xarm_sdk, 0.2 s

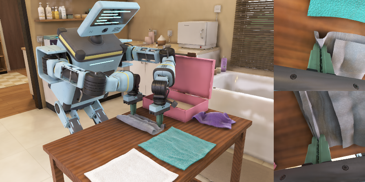R 343 82 733, 0 0 -100, -5 -100 0, 2. L 554 73 733, 0 1 -100, -5 -100 -1, 2. Base. Camera 1265 -785 1287, -68 66 -31, 70 71 -3
right.set_servo_cartesian([343.4, 81.5, 733.2, 179.8, 0.1, -3.1])
right.set_gripper_position(15)
left.set_servo_cartesian([554.1, 72.9, 733.2, -179.2, 0.1, -3.1])
left.set_gripper_position(15)
base.move(0.0, 0.0, 0.0)

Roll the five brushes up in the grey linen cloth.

right.set_servo_cartesian([343.4, 80.4, 730.2, 179.5, 0.3, -3.1])
right.set_gripper_position(0)
left.set_servo_cartesian([554.0, 72.1, 730.2, -179.1, 0.2, -3.0])
left.set_gripper_position(0)
base.move(0.1, 0.0, 0.0)
